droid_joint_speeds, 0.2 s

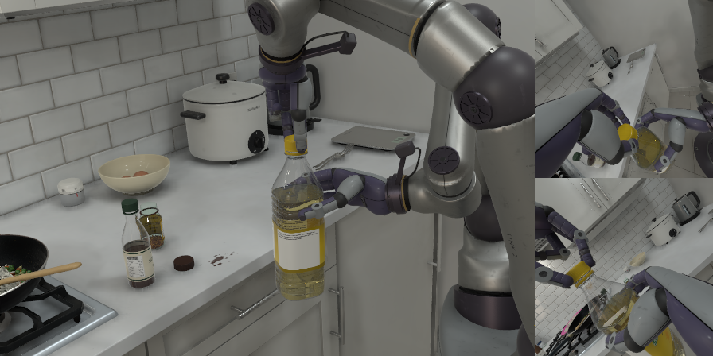R joints -68 25 127 87 -84 35, 382 3 1104, 90 39 -21, 40 -92 1, 70, tips 17 7 137, 26 93 138, 5 94 137, -16 94 134. L joints -42 17 68 9 80 -40, 379 6 1214, -1 0 -100, -16 99 0, 26, tips 23 -31 136, 25 -74 138, 6 -73 137, -11 -28 70. Camera 286 935 1505, 14 -92 -35, -99 -13 -7

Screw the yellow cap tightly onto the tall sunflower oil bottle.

[0.00, 0.00, 0.00, 0.00, 0.00, 0.00, 0.48, 0.000, 0.000, 0.000, 0.000, 0.000, 0.000, 0.000, 0.000, 0.000, 0.000, 0.000, 0.000, 0.03, 0.06, -0.10, 0.08, 0.12, -0.17, 0.89, -0.005, -0.005, -0.004, 0.000, 0.000, 0.000, 0.000, 0.000, 0.000, 0.000, 0.000, 0.000]
